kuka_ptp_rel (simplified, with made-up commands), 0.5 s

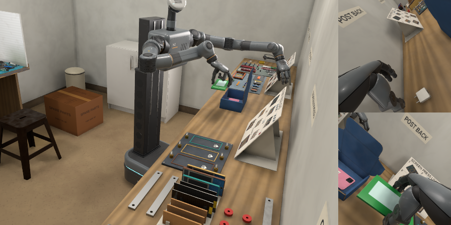R joints 53 72 -48 138 52 -77 63, 514 -115 1033, 6 -1 -100, 97 25 5, 75, tips 16 1 124, 28 92 125, 6 93 125, -13 42 58. L joints 56 64 -41 68 93 -60 -44, 726 389 985, 21 11 -97, -66 75 -5, 59, tips 17 -10 124, 27 -85 124, 6 -86 125, -13 -40 67. Torso joints 630. Base. Camera 1178 -1592 1574, -51 75 -43, 80 59 7

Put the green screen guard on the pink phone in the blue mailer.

R: PTP_REL {A1 8.12, A2 -22.52, A3 -12.74, A4 -7.60, A5 -11.22, A6 -10.75, A7 10.01}
R: GRIP(60.4)
R: SET_thumb({thumb_x 1.0, thumb_y -0.8, thumb_z 0.2})
R: SET_middle({middle_x -1.0, middle_y -1.3, middle_z 0.0})
L: PTP_REL {A1 2.13, A2 -9.35, A3 -0.37, A4 -16.10, A5 0.22, A6 0.07, A7 -15.56}
L: GRIP(61.6)
